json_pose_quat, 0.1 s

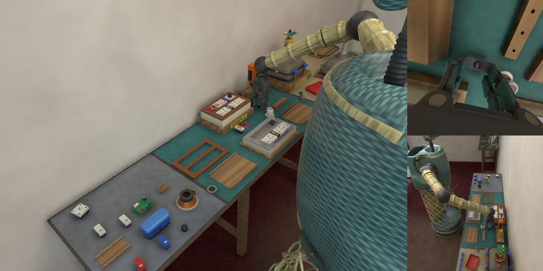R 849 -385 40, 1 0 -100, -98 -21 -1, 45. Camera -212 623 933, 68 -40 -61, -55 -84 -6
{"arm": {"position": [0.849, -0.385, 0.040], "rotation": [0.002, -0.779, 0.627, -0.005], "gripper": 0.045}}

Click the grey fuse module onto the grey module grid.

{"arm": {"position": [0.850, -0.386, 0.061], "gripper": 0.035}}
